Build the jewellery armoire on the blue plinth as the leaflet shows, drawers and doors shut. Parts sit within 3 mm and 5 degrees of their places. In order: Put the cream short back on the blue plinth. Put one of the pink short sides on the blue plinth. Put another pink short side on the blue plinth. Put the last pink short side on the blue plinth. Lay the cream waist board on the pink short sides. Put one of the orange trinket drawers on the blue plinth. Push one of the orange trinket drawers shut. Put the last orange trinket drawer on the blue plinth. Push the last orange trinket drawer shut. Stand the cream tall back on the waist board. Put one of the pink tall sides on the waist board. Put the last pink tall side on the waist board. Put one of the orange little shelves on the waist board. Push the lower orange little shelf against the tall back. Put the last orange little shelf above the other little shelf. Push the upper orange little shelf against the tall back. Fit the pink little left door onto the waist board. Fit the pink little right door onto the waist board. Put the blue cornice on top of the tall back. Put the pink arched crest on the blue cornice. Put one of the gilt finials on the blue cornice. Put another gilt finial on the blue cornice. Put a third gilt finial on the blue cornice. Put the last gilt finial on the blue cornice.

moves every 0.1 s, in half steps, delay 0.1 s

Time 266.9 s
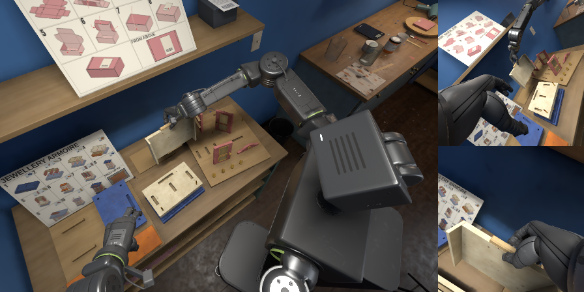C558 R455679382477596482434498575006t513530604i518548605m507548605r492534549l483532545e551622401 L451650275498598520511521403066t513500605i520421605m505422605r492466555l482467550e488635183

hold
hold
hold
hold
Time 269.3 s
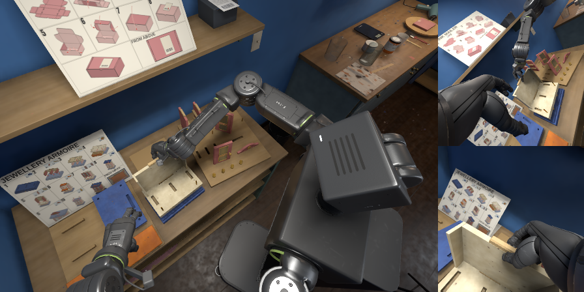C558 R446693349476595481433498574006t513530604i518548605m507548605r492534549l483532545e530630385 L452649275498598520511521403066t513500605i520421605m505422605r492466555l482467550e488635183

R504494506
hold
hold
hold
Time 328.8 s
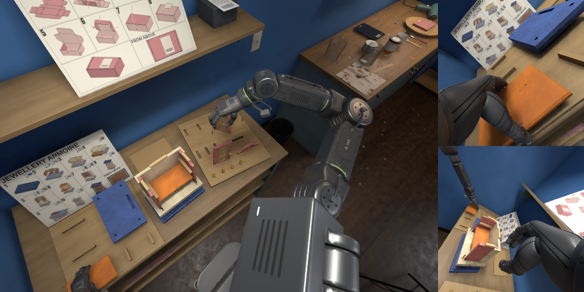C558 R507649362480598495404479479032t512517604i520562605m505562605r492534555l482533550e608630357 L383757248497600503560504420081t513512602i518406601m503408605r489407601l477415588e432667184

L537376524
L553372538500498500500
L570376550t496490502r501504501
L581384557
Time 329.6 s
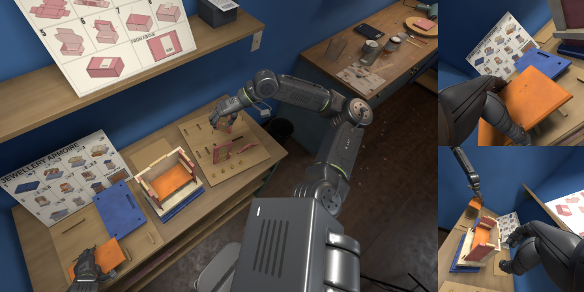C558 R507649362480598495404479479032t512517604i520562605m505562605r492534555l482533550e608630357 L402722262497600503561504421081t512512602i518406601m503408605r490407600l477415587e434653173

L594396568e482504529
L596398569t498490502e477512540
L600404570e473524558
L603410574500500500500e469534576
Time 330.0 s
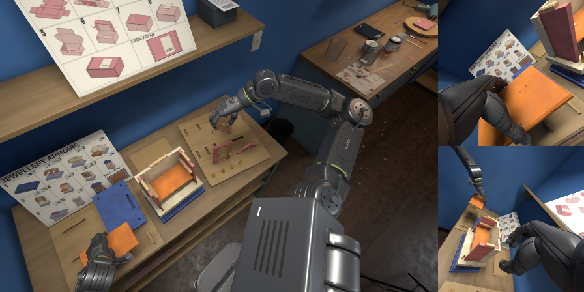C558 R507649362480598496404479479032t512517604i520562605m505562605r492534555l482533550e608630357 L416706272497600503562504422081t512512602i518406601m503408605r490407600l477415587e431653176

L608420576e466536599
L613430581e455508620
L613444581t499491502r500505502e444452635
L611456580500500500500e441390651
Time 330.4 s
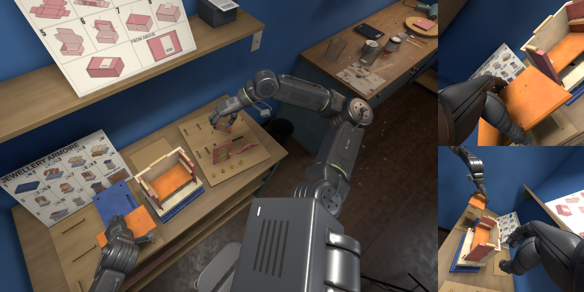C558 R507649362480598496404479479032t512517604i520562605m505562605r492534555l482533550e608630357 L433694285497600503562504422081t512512602i518406601m503408605r490407600l477415587e426658190

L611468580e453358668
Re497500501 L612478578500498500500r500506502e477344683
L613484579e510350694
L614488581499496502500e534366694
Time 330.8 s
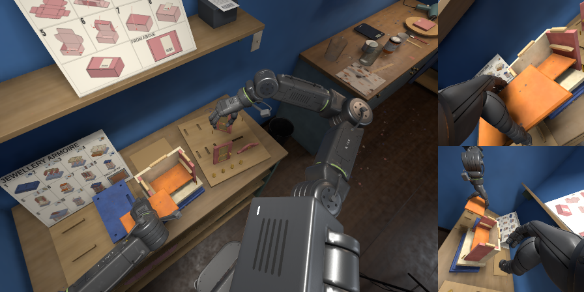C558 R507649362480598496404480479032t512517604i520562605m505562605r492534555l482533550e608630357 L451689298498600504562504422081t513513602i518406601m503408605r490408601l477415587e418641215

L615500584e562390694
L612518587e581410683
L590548577e588438657
L562578562e575482623
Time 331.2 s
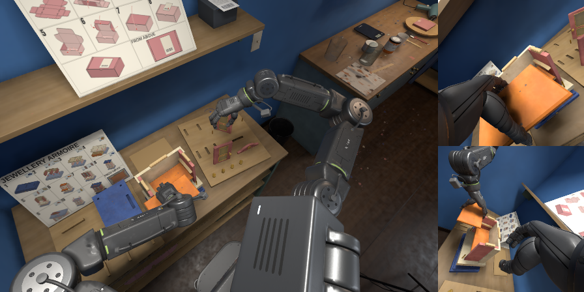C558 R507649362480598496404479479032t512517604i520562605m505562605r492534555l482533550e608630357 L468690312497600503563504423081t513513602i518406601m503408605r489408601l477415587e426622245

L532588541e552520583
L511584525e526542549
L499560511
hold
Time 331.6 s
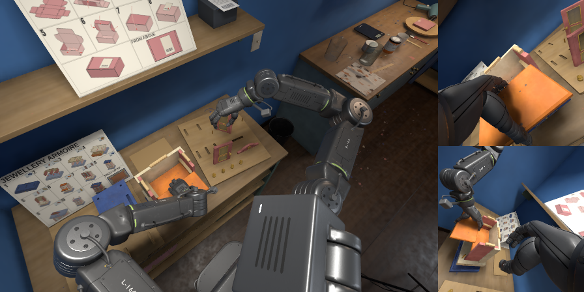C558 R508649362480598495404479479032t512517604i520562605m505562605r492534555l482533550e608630357 L474703319497600503564504423081t513513602i518406601m503408605r489408601l477415587e435621262

Lr501507502
L503504497500500500500
hold
hold
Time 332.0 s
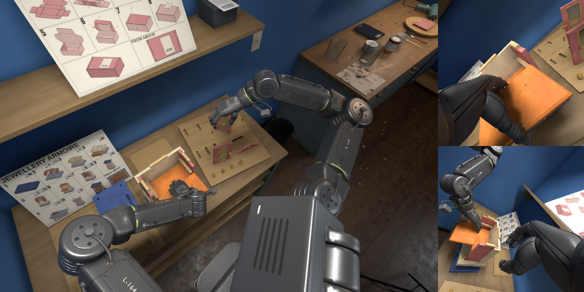C558 R507649362480598495405479479032t512517604i520562605m505562605r492534555l482533550e608630357 L473706320497600503563504423081t513513602i518406601m503408605r490408601l477415587e436625263

L499498497
hold
L496498500
L488498508
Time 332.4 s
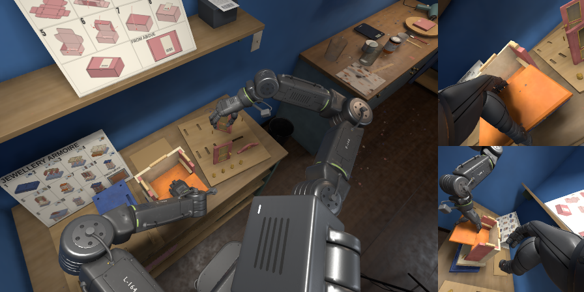C558 R507649362480598495404479479032t512517604i520562605m505562605r492534555l482533550e608630357 L473706320497600503564504423081t513513602i518406601m503408605r490408601l477415587e436625263

L476500518499500497500
L467500529
L461498537
L458498542e502496501
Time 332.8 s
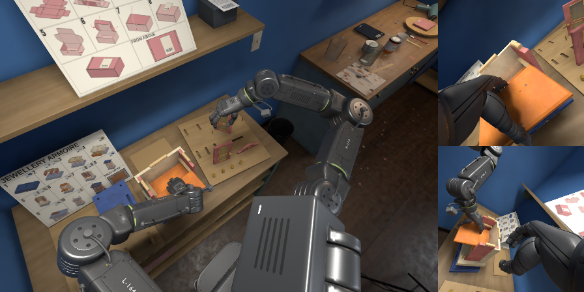C558 R508649362480598495404479479032t512517604i520562605m505562605r492534555l482533550e608630357 L470707323498600502564503423081t513513602i518406601m503408605r490408601l477415587e435625262

L458498544e503504503
L459498545e496516498
L460498543e495526497
L465502537e495528497
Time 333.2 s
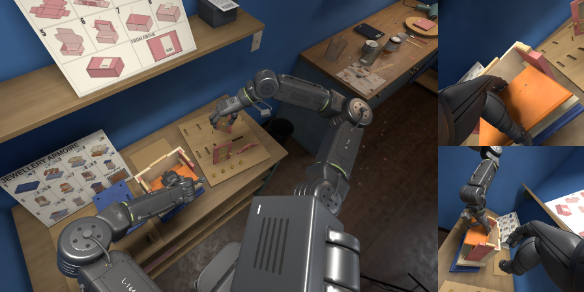C558 R507649362480598495404479479032t512517604i520562605m505562605r492534555l482533550e608630357 L464707330498600502564503423081t513513602i518406601m503408605r490408601l477415587e435625262

L470506526
L483506514
hold
hold
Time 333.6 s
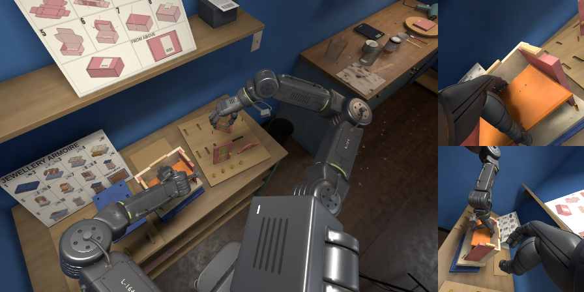C558 R507649362480598495404479479032t512517604i520562605m505562605r492534555l482533550e608630357 L459708335498600502564503423081t513513602i518406601m503408605r490408601l477415587e434629262

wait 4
L500498496
hold
hold
Lt498493501i500503501m501506501r500504501
Lt500498500i500501500m500501500r500501500l500499500
Lt500501500i500499500m500499500r500499500
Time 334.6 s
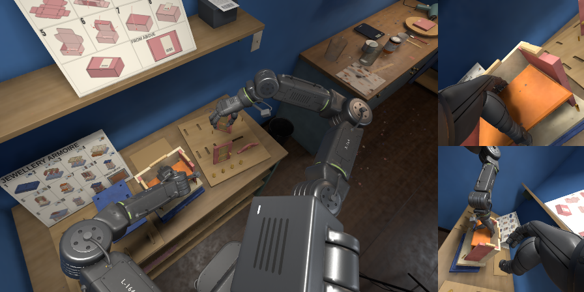C558 R507649362480598495404479479032t512517604i520562605m505562605r492534555l482533550e608630357 L459708335498600502564503423081t513512602i518406601m504408605r490408601l477415587e434629262

Lt499502499i500499499m500499499r500499499l500499499
Lt499502499i500498499m500498499r500498499l500498499
Lt500502498i500497498m500497498r500497498
Lt500506496i500492495m500492494r500492495l500493495
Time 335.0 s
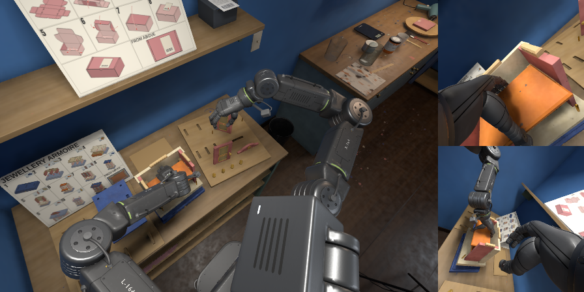C558 R507649362480598495404479479032t512517604i520562605m505562605r492534555l482533550e608630357 L459708335498600502564503423081t513515601i518404600m503406604r490406600l476413586e434629262

Lt500507496l501491494
Lt499505497i500496498
Lt500503498i500501501
Lt500501499l499497497
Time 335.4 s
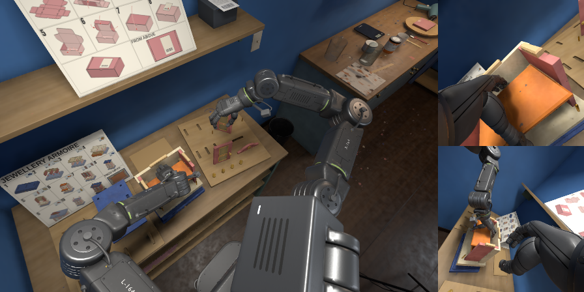C558 R507649362480598495404479479032t512517604i520562605m505562605r492534555l482533550e608630357 L459708335498600502564503423081t513522597i518397596m503399598r489398595l478406581e434629262

Ll499497497
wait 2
L500492496509498509500
L501486494520498518500
L502478492530498525500
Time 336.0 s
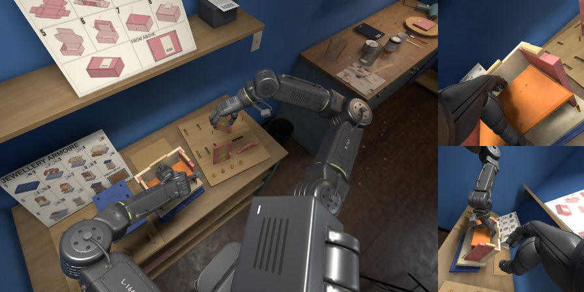C558 R507649362480598495404479479032t512517604i520562605m505562605r492534555l482533550e608630357 L459707335496600504564506423081t513522596i518399597m503398598r489398595l477405581e434629262

L505476489535500529500
L507474490537500530500e507504510
L509476489537500530500l499497497e517496521
L516476490537500530500e561434559
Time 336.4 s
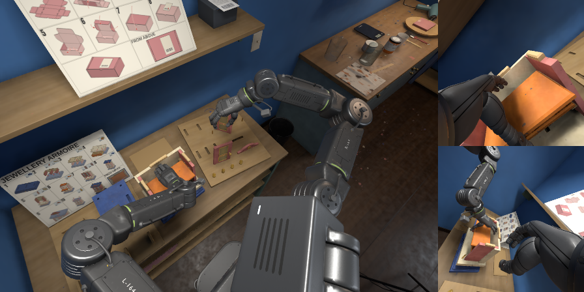C558 R507649362480598495404479479032t512517604i520562605m505562605r492534555l482533550e608630357 L459704334481596522561529427081t513522596i518399597m503398598r489398595l477405580e434630262

L515478487537498530500e628382599
L508476488535498529500e683360615
L497478492527498523500e662394588
Le605442549
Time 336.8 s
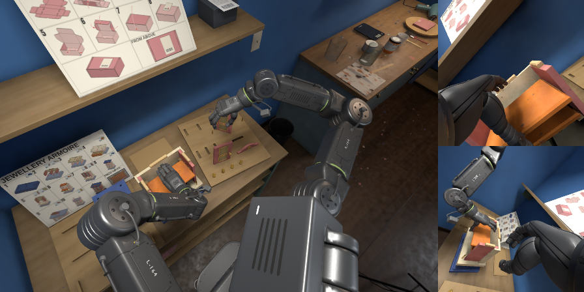C558 R507650362480598495404479479032t512517604i520562605m505562605r492534555l482533550e608630357 L461701334467586540555551435081t513522596i518399597m503398598r489398595l477404580e448617274

hold
Ll499497497
hold
hold
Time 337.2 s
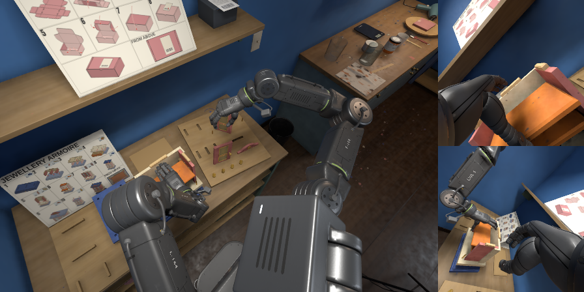C558 R507649362480598495404479479032t512517604i520562605m505562605r492534555l482533550e608630357 L460699334463582543553557437081t513522596i518399597m503398598r489398595l477404579e461610279

hold
L503498497
hold
L496498500
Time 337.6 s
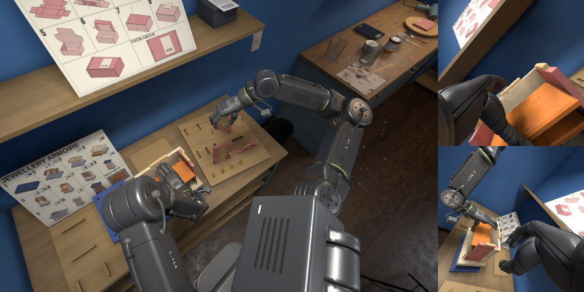C558 R508649362480598495405479479032t512517604i520562605m505562605r492534555l482533550e608630357 L460699334463582543553557437081t513522596i518399597m503398598r489398595l477403579e462610280

L490498508500502500500e486506496
L484498515502504501500e479510493
L483498518501506503500l500498498e474514490
L484498521e472516489
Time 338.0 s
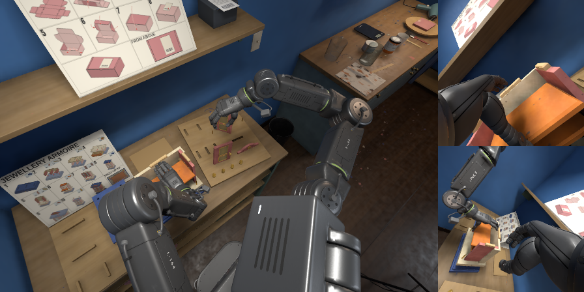C558 R507649362480598495404479479032t512517604i520562605m505562605r492534555l482533550e608630357 L459699336464582544553557437081t513523596i518399597m503398598r489398595l476403579e460610279

L484498519502506501500e472516489
L487498514e477514492
L490498508e486512496
L496498500502502501500e489508495
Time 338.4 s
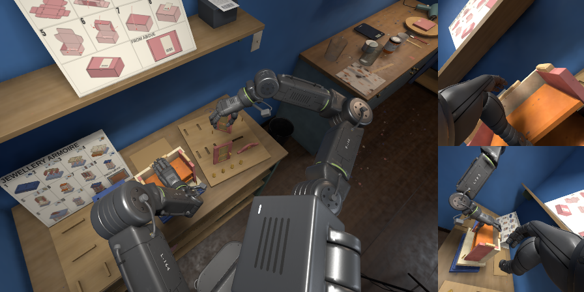C558 R507649362480598495405479479032t512517604i520562605m505562605r492534555l482533550e608630357 L456699339464582545551558436081t513523596i518399597m503398598r489398595l477403578e456612277

L502500496e487508494
L507498490e487510494
L512498484e487506494
L513498482
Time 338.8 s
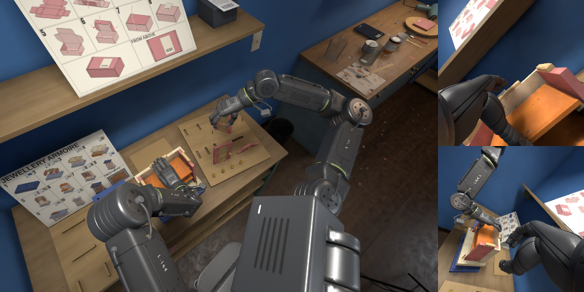C558 R508649362480598495404479479032t512517604i520562605m505562605r492534555l482533550e608630357 L456699339464581546550558436081t513523596i518399597m503398598r489398595l477402578e454613277

hold
hold
hold
hold
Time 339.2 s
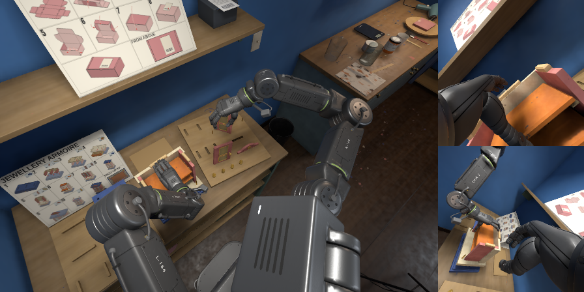C558 R508649362480598495404479479032t512517604i520562605m505562605r492534555l482533550e608630357 L458699337464581546550558436081t513523596i518399597m503398598r489398595l476402578e453614276

L497500501
L493500506e485508493
L489500510e480516491
L486498511e476518489
L490498508
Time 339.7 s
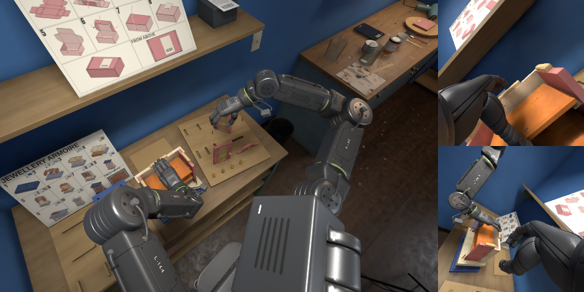C558 R508649362480598495404479479032t512517604i520562605m505562605r492534555l482533550e608630357 L457699338464581546550558436081t513523596i518399597m503398598r489398595l476402578e452615276

hold
L500498496e493510497
L504500491e493510497
L511500485e504496502
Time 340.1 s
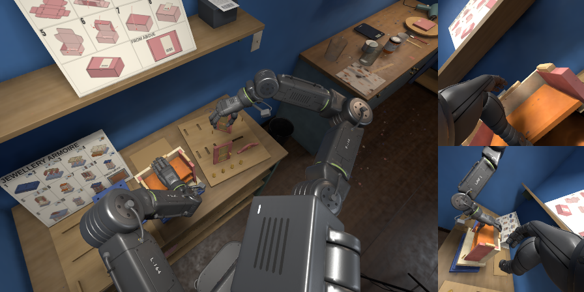C558 R507649362480598495404479479032t512517604i520562605m505562605r492534555l482533550e608630357 L456699339464581546550558436081t513523596i518399597m503398598r489398595l476402578e450616274

L512500484e525486514
L511498485e528482515
hold
hold
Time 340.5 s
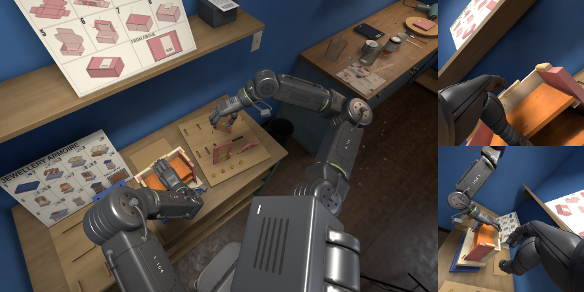C558 R507649362480598495404479479032t512517604i520562605m505562605r492534555l482533550e608630357 L457699338464581546550558436081t513523596i518399597m503398598r489398595l476402578e452615275

hold
hold
R500508509500510500500 L497482477e511472496
R503520523498520499500 L495462458498500499500e513448486
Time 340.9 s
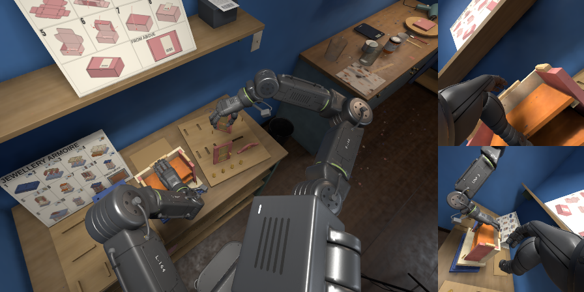C558 R507649362480598495404479479032t512517604i520562605m505562605r492534555l482533550e608630357 L458699337464581546550558436081t513523596i518399597m503398598r489398595l476402578e453614276

R507534538497534497500 L478436437496498500500e483428455
R509542548497542497500 L463418423e440430415
R506548553497548497500 L446404416496498500500e408440378
R504550557495552496500 L437398412495498497500e396450348
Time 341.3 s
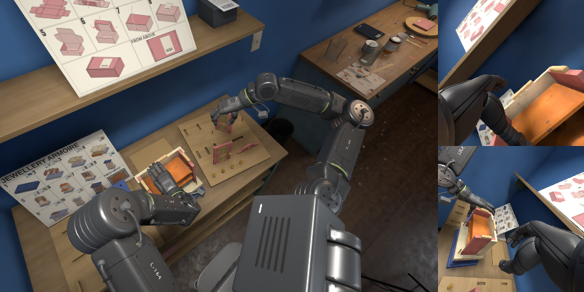C558 R509655369481598497402480496032t512517604i520562605m505562605r492534555l482533550e610631356 L454689329464582544550557435081t513523596i518399597m503398598r489398595l476402578e451605271

R504552559495552496500 L433396412494500499500
R506552562495552496500 L433394412494500499500
R508552563497552497500 L435394413496500500500e464436325
R511552562498554495500 L437394412496498500500e464462305
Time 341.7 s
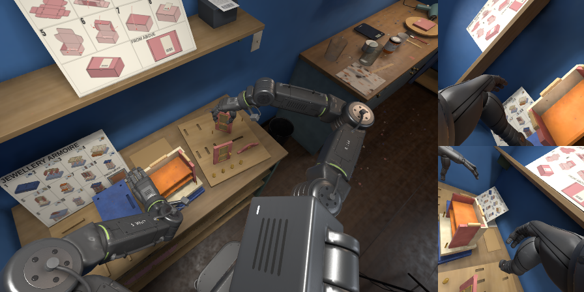C558 R509663379482598499404483523032t512517604i520562605m505562605r492534555l482533550e611632355 L443673315464584541551554433081t513523596i518399597m503398598r489398595l476402578e437596247

R511552562498554495500 L437394412494498499500e466496288
R506552562498554495500 L435398411492502498500e470528279
R505552562497552497500 L440414411491512496500e481556280
R505552562497552497500 L447434414487524494500e494580293
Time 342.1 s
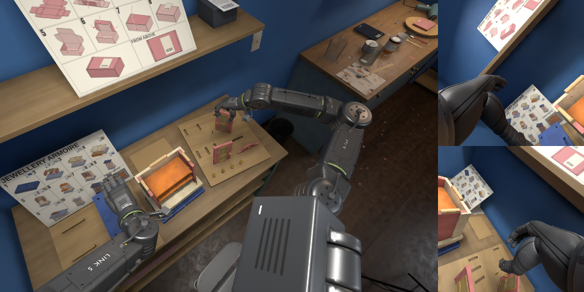C558 R511672389485599502414486550032t512517604i520562605m505562605r492534555l482533550e610633356 L434657302465586538551551431081t513523596i518399597m503398598r489398595l476402578e432592215

R506552562497552497500 L460458424485536493500e504594319
R508552563498554495500 L471476434484544492500e512598354
R509552566496554494500 L478486442484548492500e516596384
R507554565495554496500 L480490447484548492500e515590410
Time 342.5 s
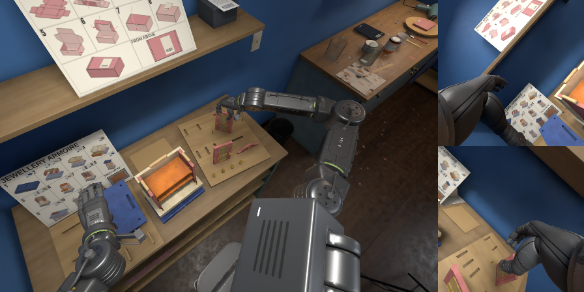C558 R512680399488599503431490572032t512517604i520562605m505562605r492534555l482533550e606633358 L427651290475590535540543419081t513523596i518399597m503398598r489398595l476402578e431605185

R507554565495552496500 L481492450484548492500e513584433
R507552565497552497500 L481492450484548492500e510576450
R507552565498552495500 L482494448484550492500e509566462
R507552565498554495500 L485494447484550492500e506550478
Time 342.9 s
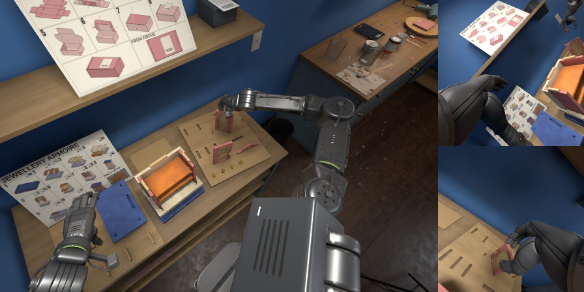C558 R513688409491600503454493588032t512517604i520562605m505562605r492534555l482533550e600634362 L424650282487594532519534408081t513523596i518399597m503398598r489398595l476402578e433618173

R507552565498554495500 L486496449484550492500e502536486
R507552565497554497500 L487496452484548492500e499518497
R507552565497554497500 L489496457485542493500e497508503
R508554563495554496500 L492496465489534495500
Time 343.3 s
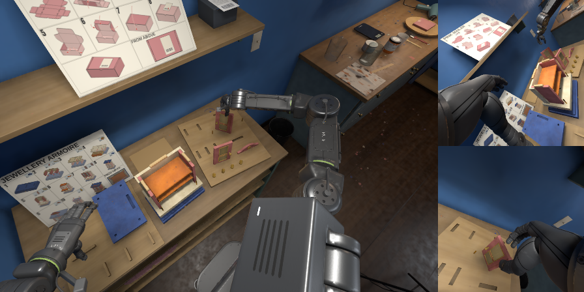C558 R514697420494600503480496598032t512517604i520562605m505562605r492534555l482533550e590635365 L422650274499597525496525403081t513523596i518399597m503398598r489398595l476402578e434626169

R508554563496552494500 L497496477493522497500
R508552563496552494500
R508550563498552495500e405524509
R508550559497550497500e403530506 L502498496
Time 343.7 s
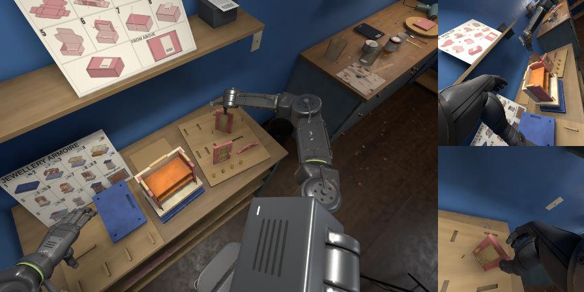C558 R515705430498600501508499600032t512517604i520562605m505562605r492534555l482533550e579638368 L421650271503598521485521403081t513523596i518399597m503398598r489398595l476402578e434626169

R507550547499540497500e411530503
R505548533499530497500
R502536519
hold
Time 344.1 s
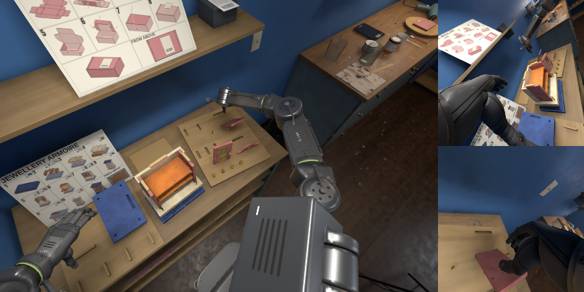C558 R516713437500600500529500596032t512517604i520562605m505562605r492534555l482533550e566642369 L421650271503598521485521403081t513523596i518399597m503398598r489398595l476402578e434626170

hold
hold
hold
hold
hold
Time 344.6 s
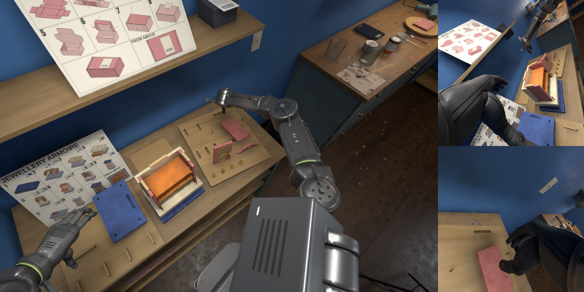C558 R516715438500600500531500595032t512517604i520562605m505562605r492534555l482533550e563644368 L421650271503598521485521403081t513523596i518399597m503398598r489398595l476402578e434626170

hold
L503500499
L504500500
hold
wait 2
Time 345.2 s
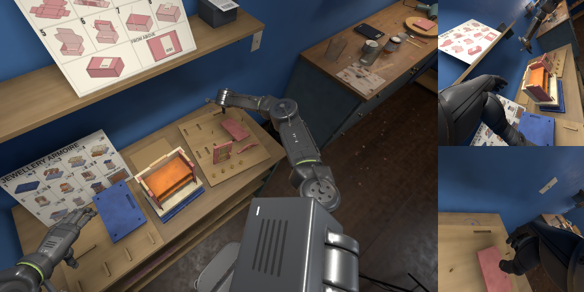C558 R516715438500600500531500595032t512517604i520562605m505562605r492534555l482533550e563644368 L421650271503598521485521403081t513523596i518399597m503398598r489398595l476402578e434626170

R502498477500492500500
R499496453500482500500
R499494425500470500500
R497492406500462500500
R497492393499458502500
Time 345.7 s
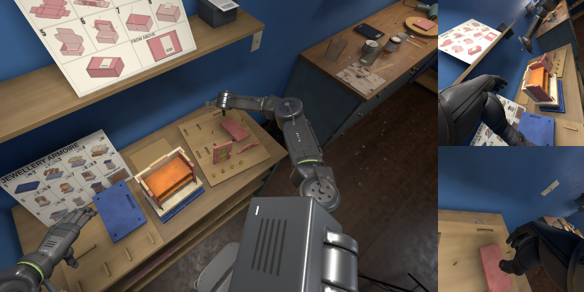C558 R516715433500600500524500597032t512517604i520562605m505562605r492534555l482533550e568642369 L421650271503598521485521403081t513523596i518399597m503398598r489398595l476402578e434626170

R496492386499456502500
R496492384497454501500
R496492384498452499500
R495492383498452499500e553488489
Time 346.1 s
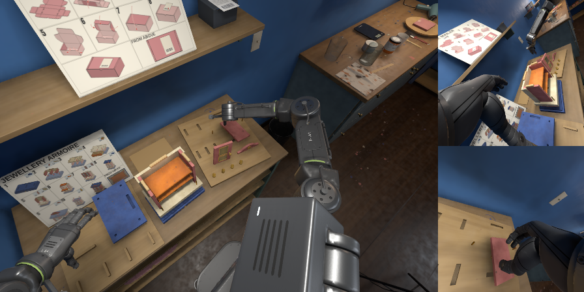C558 R515714417500600501501499600032t512517604i520562605m505562605r492534555l482533550e580640368 L421650271503598521485521403081t513523596i518399597m503398598r489398595l476402578e434626170

R495492383498452499500
R495492387498454499500
R496494395497458501500
R497506415499466502500
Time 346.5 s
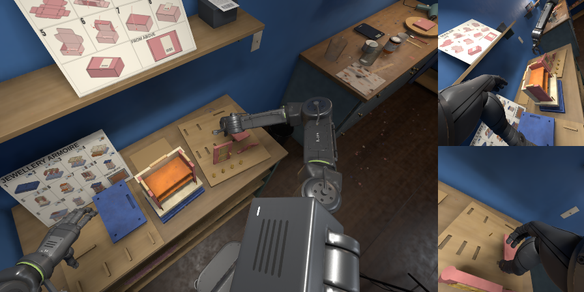C558 R514713399500600501476500597032t512517604i520562605m505562605r492534555l482533550e589638366 L421650271503598521485521403081t513523596i518399597m503398598r489398595l476402578e434626170

R500516438499476502500
R501518465500486500500
R501512483498492499500
hold
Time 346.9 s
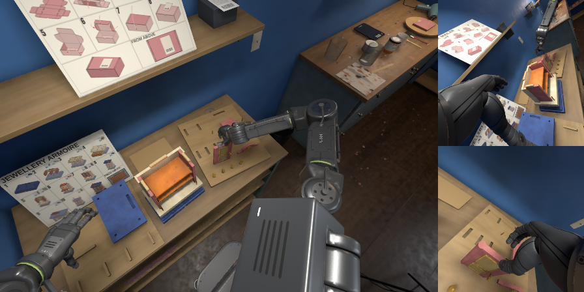C558 R513714388500600501462499592032t512517604i520562605m505562605r492534555l482533550e592639365 L421650271503598521485521403081t513523596i518399597m503398598r489398595l476402578e434626170

hold
hold
hold
R501516498t500504500i500495500m500495500
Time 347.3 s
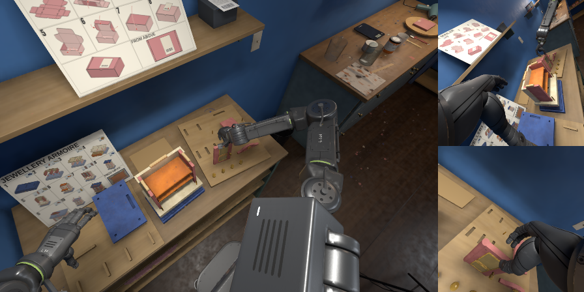C558 R513715387500600500460500592032t512517604i520562605m505562605r492534555l482533550e592639365 L421650271503598521485521403081t513523596i518399597m503398598r489398595l476402578e434626170

R501534498
R499548497t500504500i500495500m500495500
R500546500t500503500i500495500m500495500
R501534498t500503500i500495500m500495500
